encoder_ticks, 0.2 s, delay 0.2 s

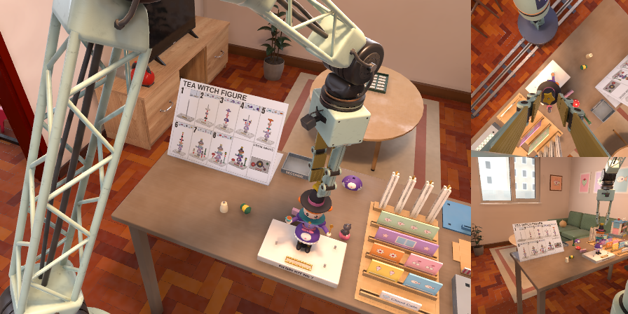R joints 35 19 107 0 54 -161, 569 -384 304, 0 0 -100, 81 59 0, 44. Torso joints 13. Camera -125 -415 956, 70 27 -66, 38 -92 3
2451,2264,3263,2047,2664,211,44,13

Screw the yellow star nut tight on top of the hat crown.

2451,2264,3264,2047,2664,211,22,13
